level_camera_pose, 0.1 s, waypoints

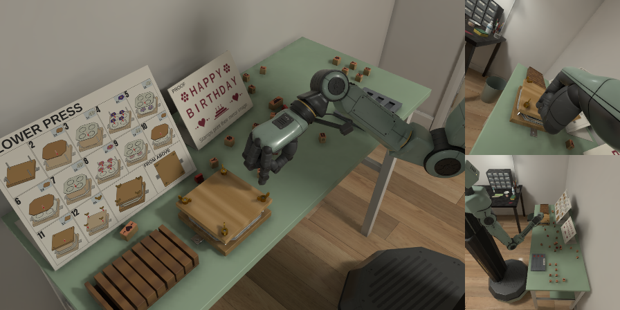R 59 721 678, -31 92 -24, -77 -39 -51, 0, tips 27 52 97, 24 55 148, 8 53 89, -13 48 80. Base. Camera 823, -1 69 72, 100 1 0
R515680419469592476423461449000t500500500i500500500m500500500r500500500 B500500500

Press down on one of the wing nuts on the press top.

R501679427479592468445461426000t501501500i499502501
